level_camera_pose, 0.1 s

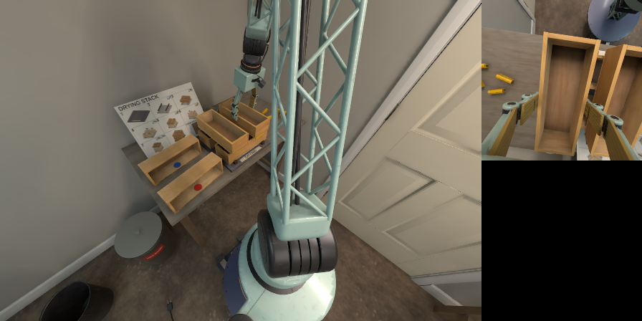R 14 504 785, -12 98 13, -72 1 -69, 110. Base. Camera 690, 0 76 65, 100 0 0
R504626446488598513428501431110 B500500500

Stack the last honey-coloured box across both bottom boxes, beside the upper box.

R504627446488599512428500431101
